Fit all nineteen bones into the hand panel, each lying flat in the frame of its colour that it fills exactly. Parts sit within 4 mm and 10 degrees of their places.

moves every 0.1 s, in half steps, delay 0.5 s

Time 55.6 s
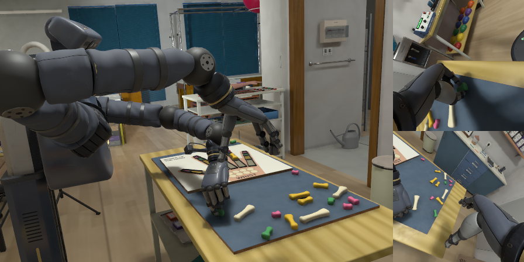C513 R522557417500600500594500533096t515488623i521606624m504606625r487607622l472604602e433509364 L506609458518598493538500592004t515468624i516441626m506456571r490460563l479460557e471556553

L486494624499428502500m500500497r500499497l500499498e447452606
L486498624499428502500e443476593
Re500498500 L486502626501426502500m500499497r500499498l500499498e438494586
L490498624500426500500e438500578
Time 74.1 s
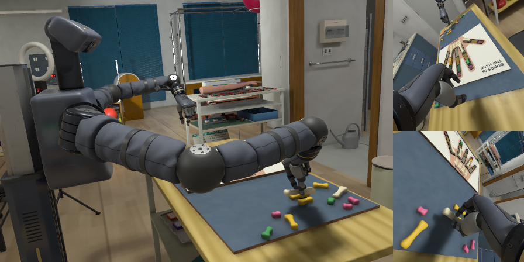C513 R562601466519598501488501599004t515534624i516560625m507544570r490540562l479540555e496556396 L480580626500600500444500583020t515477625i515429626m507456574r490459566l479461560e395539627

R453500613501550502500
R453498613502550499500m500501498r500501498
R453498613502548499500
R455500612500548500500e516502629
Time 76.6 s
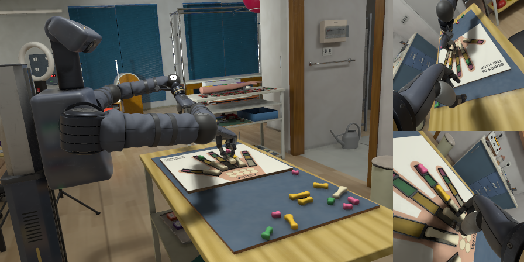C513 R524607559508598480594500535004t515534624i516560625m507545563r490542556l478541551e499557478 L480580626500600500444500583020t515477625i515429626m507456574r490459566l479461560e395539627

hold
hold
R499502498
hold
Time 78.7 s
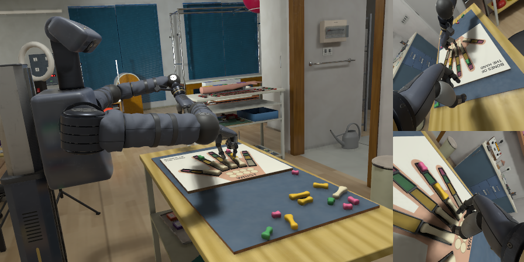C513 R526602554509598481590500543019t515523624i516570626m506544572r490540562l478540556e504555468 L480580626500600500444500583020t515477625i515429626m507456574r490459566l479461560e395539627

R528500379508454512500e475492349
R528500379508454512500
R528500380507454515500
R532500379505454515500
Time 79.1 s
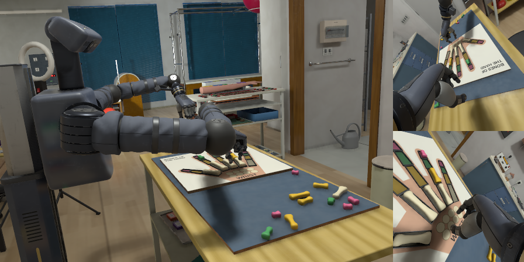C513 R530601531508599491574500568019t515523624i515571626m506543574r490540564l478540558e509556433 L480580626500600500444500583020t515477625i515429626m507456574r490459566l479461560e395539627

R532500379505454515500
R531502382504454513500
R529504382502454514500
R527506385500454515500
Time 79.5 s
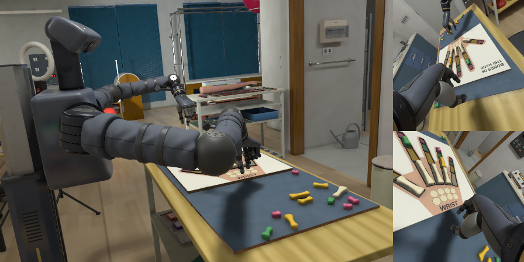C513 R536601504501600499546500589019t515523624i515571626m506543574r490540566l478540559e501555404 L480580626500600500444500583020t515477625i515429626m507456574r490459566l479461560e395539627

R527514396498458513500e504500507
R522522409497462511500e512500517
R514530437497472509500e510504518
R508534464497484505500
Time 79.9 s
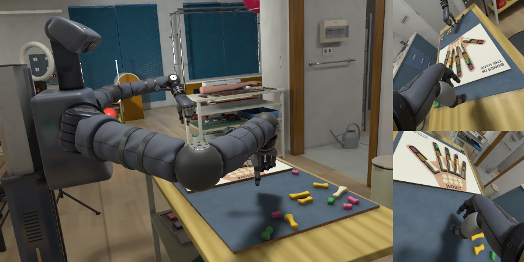C513 R541601478491600501513500599019t515523624i515571626m506543574r490540566l478540559e494556392 L480580626500600500444500583020t515477625i515429626m507456574r490459566l479461560e395539627

R504524484
R501514496498498501500
R500506500
hold
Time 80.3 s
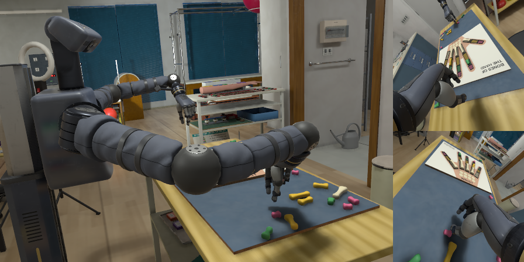C513 R546605456482598498484499599019t515523624i515571626m506543574r490540566l478540559e495557394 L480580626500600500444500583020t515477625i515429626m507456574r490459566l479461560e395539627

hold
hold
hold
R500512500t500504500i500494500
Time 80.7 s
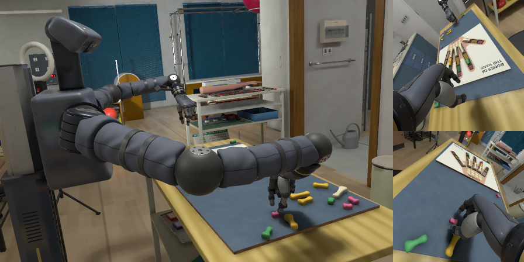C513 R547609452480598496479500598019t515523624i515571626m506543574r490540566l478540559e496558395 L480580626500600500444500583020t515477625i515429626m507456574r490459566l479461560e395539627

R500524500500498500500
R502522499t500504500i500493499
R502514499t500504500i501493499
hold
R498502499t499504500i500496500
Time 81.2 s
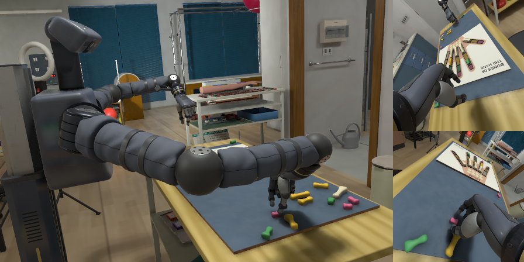C513 R547610452481598496479500598018t515523624i515570626m506543574r490540566l478540559e496558396 L480580626500600500444500583020t515477625i515429626m507456574r490459566l479461560e395539627

Rt500504500i500497500
R500500500i500497500
Rt500504500i500496500
R500496500t500502499i500498499
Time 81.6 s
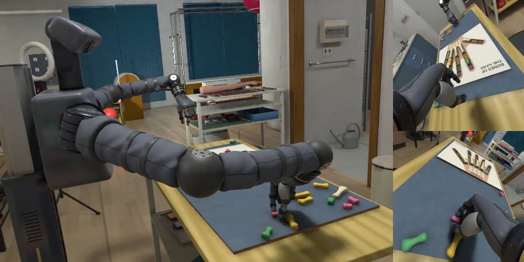C513 R547614452480598496478500598009t515529624i516561625m506543574r490540566l478540559e496560397 L480580626500600500444500583020t515477625i515429626m507456574r490459566l479461560e395539627

R500486500t500507498i501494498m500500497r500500498l500500499
R499474502t501510497i502492497r500500497l501500497
R495460512500504500500m500500497
R489452526500508500500t501510497i501491497m500500497r500500497
R478458553500514500500i501490497m500500497r500500497l500500498
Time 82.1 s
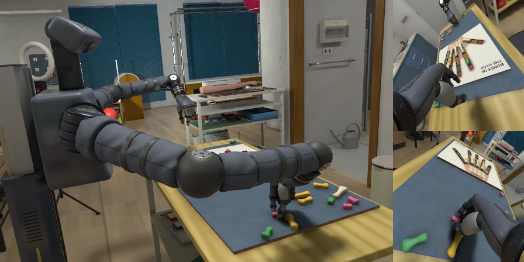C513 R547614452481598496478500598005t515531625i516559626m506543574r490540566l478540559e496560396 L480580626500600500444500583020t515477625i515429626m507456574r490459566l479461560e395539627

R467468577500520500500m500500497l500500498
R460480596500526500500t501505499i501494498m500500497r500500497l500500498e502492501
R456490608500528500500t501503500i501496499m500500497l500501498e504496507
R451496613502530499500t501504499r500501498e512500519
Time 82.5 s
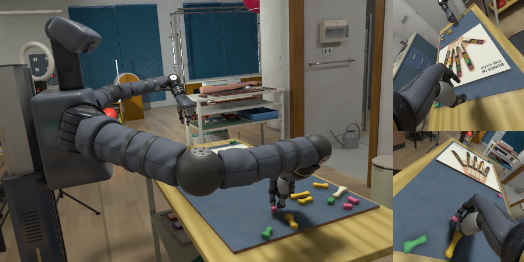C513 R546607454481598496480500598003t515533624i517558625m506543571r490540563l479540556e496557395 L480580626500600500444500583020t515477625i515429626m507456574r490459566l479461560e395539627

R451498613502530499500t501507498i501495498m500501498e513500523
R453500613502530499500t501508498i501493498l500501499e519500536
R453500613502530501500t501508498i501492497m500501498r499501499e522500545
R453500613501532502500t501509498i501491497m500500498r499501498l500501498e525498555
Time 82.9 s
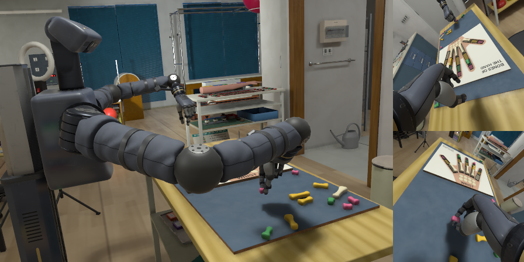C513 R539601473480598498496501600003t515532624i516558625m506544568r490540560l479540554e496556396 L480580626500600500444500583020t515477625i515429626m507456574r490459566l479461560e395539627

R453500613500532500500t501510497i501489496e527498569
R451498613502530499500r500501498e527498582
R451498613502530499500t501511497m500500499e524494587
R453500613500532500500r500501499
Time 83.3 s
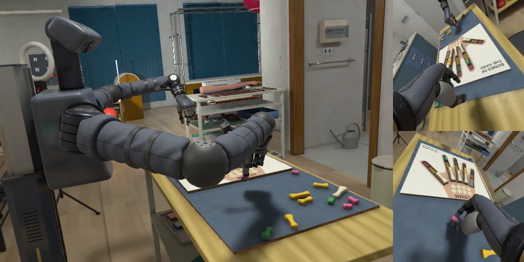C513 R529601498481598503519500598004t515533624i517558625m506545565r491541558l478541553e501556404 L480580626500600500444500583020t515477625i515429626m507456574r490459566l479461560e395539627

R453500613500532500500
R453500613500532500500
R453498613502530499500
R453498613502530499500e484500626
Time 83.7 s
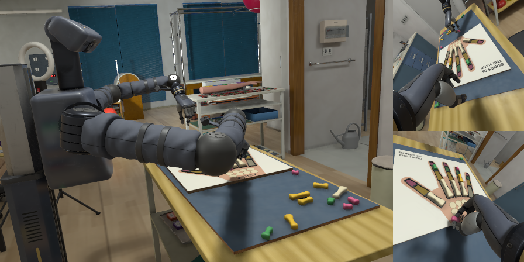C513 R519601524482598508540500591003t515533624i516558625m506545564r490542556l478542551e507555421 L480580626500600500444500583020t515477625i515429626m507456574r490459566l479461560e395539627

R453500613500532500500e473496630
R451500613500532500500e460496629
R452502611502530499500
R457506599502526499500
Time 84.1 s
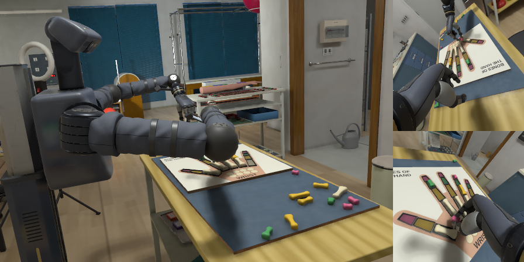C513 R509601549484598511561501580003t515533624i516558625m506545563r490543556l478542551e508557447 L480580626500600500444500583020t515477625i515429626m507456574r490459566l479461560e395539627

R463510585500524500500
R474512560499518498500
R485514534499510498500
R494514514502504499500t501509497i501491497
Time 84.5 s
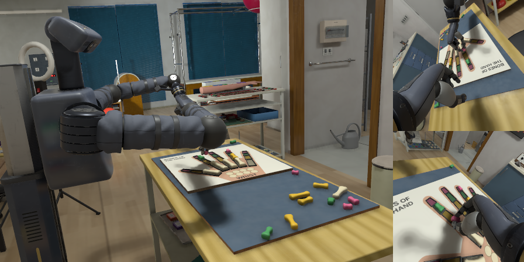C513 R499601575487598515577501563003t515533624i516558625m506545563r490543556l478542551e500556475 L480580626500600500444500583020t515477625i515429626m507456574r490459566l479461560e395539627

R499510502t501506499i501495499
R502506499t501504499i501496499m500500502r500500501l501499501
Rr500500502l501499502
Rm500499503r500499503
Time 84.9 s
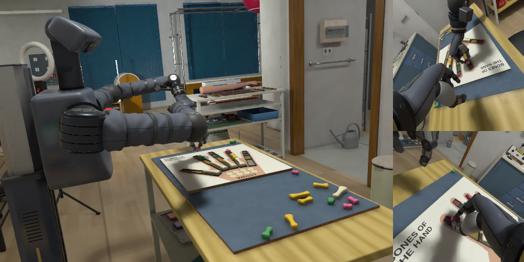C513 R492603592490598516586500551003t515533624i516558625m506545563r490543556l478542551e490557491 L480580626500600500444500583020t515477625i515429626m507456574r490459566l479461560e395539627

Rt500505499l500500502
hold
hold
R501510498500504500500
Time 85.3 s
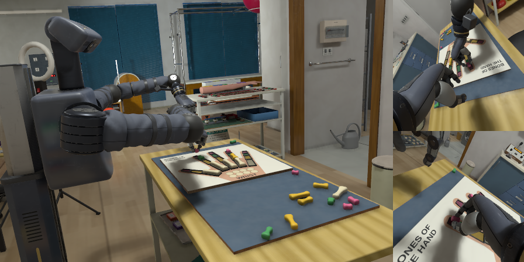C513 R492605593490598517587500550004t516533624i516559625m506545564r490542556l479541551e489558492 L480580626500600500445500583020t515477625i515429626m507456574r490459566l479461560e395539627

R503520495500506500500e499504498
R503522495e501502498
R501518498e499508498
R500514500e498508501
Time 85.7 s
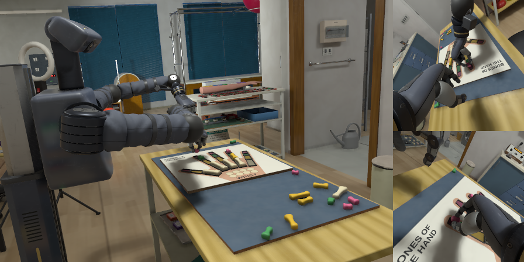C513 R492605593490598517587500550004t515532624i516559625m506544566r490542559l478541554e489558492 L480580626500600500444500583020t515477625i515429626m507456574r490459566l479461560e395539627

R498508501
hold
R500500500
hold
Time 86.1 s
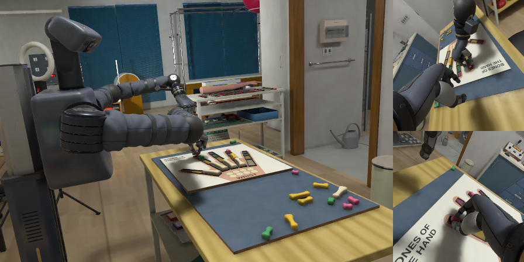C513 R492609592491598518588500548004t515532625i516559625m506544566r490542559l478541554e489559491 L480580626500600500444500583020t515477625i515429626m507456574r490459566l479461560e395539627

hold
hold
Rt500502499i500497499
R499498498t500499500i500499500
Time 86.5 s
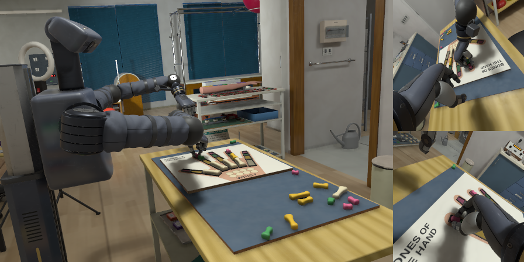C513 R492611592491598518588500548004t515532625i516559625m506544566r490542559l478541554e489560491 L480580626500600500444500583020t515477625i515429626m507456574r490459566l479461560e395539627

Rt500498500i500502500
R500496500t500498500i500503500
R500492500t500497500i499504500
R500486500t500493500i499509500m500500502r500500502l500499501
R500476500t500493500i499509500r500499504l501498503
R501470498m500500502r500499505l500499504
R504472486500502500500m500500502r500499504l501499504
R508476470498506499500m500500502r500500502l500500502
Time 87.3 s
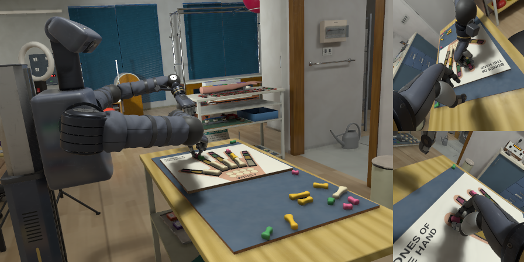C513 R492610592491598518588500548007t515530625i516561625m506544566r490542559l478541554e489559491 L480580626500600500444500583020t515477625i515429626m507456574r490459566l479461560e395539627

R516482443495510497500m500500502r500500502l500500502
R523486418495516497500m500500502l500500501e540490448
R529492397493520498500m500500502e546490432
R532496386491520499500m500500502e546492423
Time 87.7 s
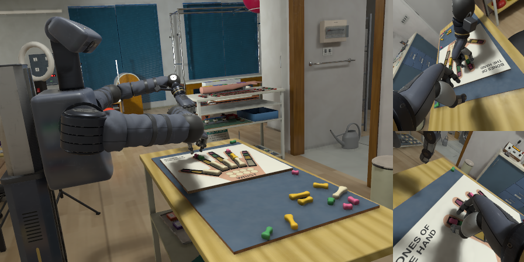C513 R492605592491598518588500547019t515523624i515570625m506544568r490541563l478539557e490557490 L480580626500600500444500583020t515477625i515429626m507456574r490459566l479461560e395539627

R534498379491522499500m500500502e541496421
R534500379491524499500m500500502e536494418
R534500379491522499500m500500502
R534502379489522499500
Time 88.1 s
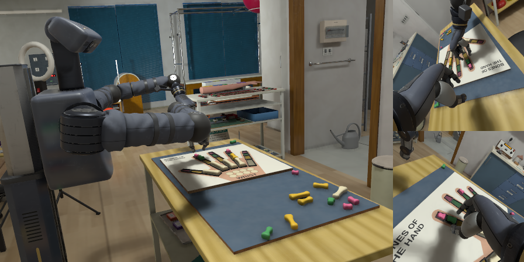C513 R496601577494599516592499539019t515523624i515571625m506543571r490540566l478539559e498555479 L480580626500600500444500583020t515477625i515429626m507456574r490459566l479461560e395539627

R536502378489524499500
R536502378489524499500e515490412
R534500379489522499500
R534500379490522501500
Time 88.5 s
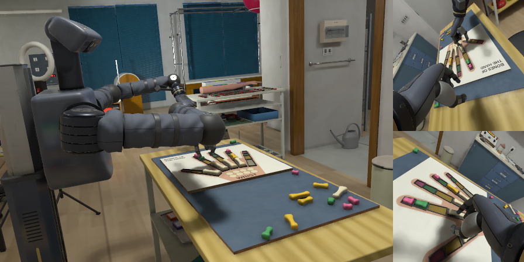C513 R503601551498599511597500523019t515523624i515571625m506543573r490540566l478539559e506554460 L480580626500600500444500583020t515477625i515429626m507456574r490459566l479461560e395539627

R534502379490522501500
R536502378490524501500e490492407
R536500380490524501500e485486404
R535500381490522501500e478484408
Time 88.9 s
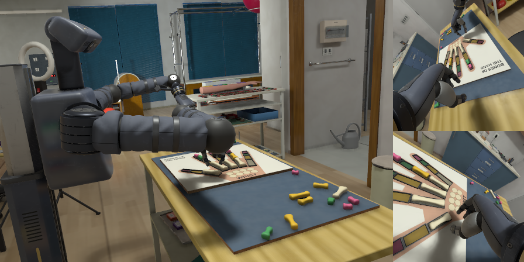C513 R511601524500600504600499506019t515523624i515571625m507543574r490540566l478539559e509553440 L480580626500600500444500583020t515477625i515429626m507456574r490459566l479461560e395539627

R535500381490522503500
R535500381490522503500
R535500381490522503500
R535500381490522503500
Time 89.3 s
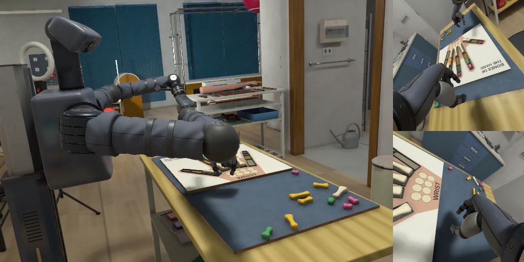C513 R518601496500600497599500488019t515523624i515571625m507543574r490540566l478539559e507552419 L480580626500600500444500583020t515477625i515429626m507456574r490459566l479461560e395539627

R536502380490522503500e452488425
R535506383490522503500e452486433
R532514394492520502500e456492446
R527522410494518502500e465496461
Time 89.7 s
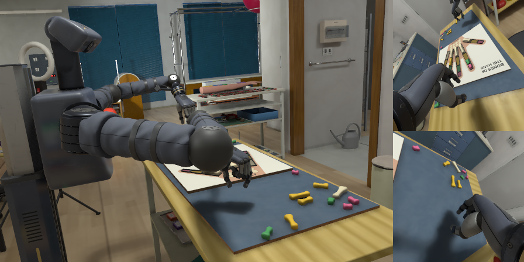C513 R525601470497600491596500471019t515523624i515571625m507543574r490540566l478539559e499550398 L480580626500600500444500583020t515477625i515429626m507456574r490459566l479461560e395539627

R518528436494512502500e475504474
R512530463496508501500e488506487
R505524484e498504499
R503512495
